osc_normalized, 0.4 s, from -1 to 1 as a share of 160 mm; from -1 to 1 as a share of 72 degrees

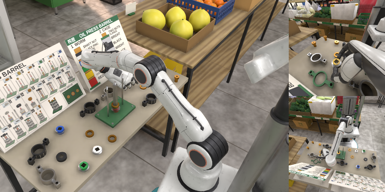R 571 -400 33, -3 -59 -81, -100 5 1, 21, tips 23 36 155, 25 94 156, 9 61 94, -14 58 84, -30 58 76. Base. Camera 73 635 959, 27 -69 -67, -91 -41 6

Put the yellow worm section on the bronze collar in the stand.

[-0.004, 0.010, 0.494, 0.003, -0.001, 0.044, 0.91, 0.000, 0.000, 0.000, 0.000, 0.000, 0.000, 0.000, 0.015, -0.018, -0.005, 0.014, -0.019, -0.003, 0.005, -0.013, 0.000, 0.000, 0.000]
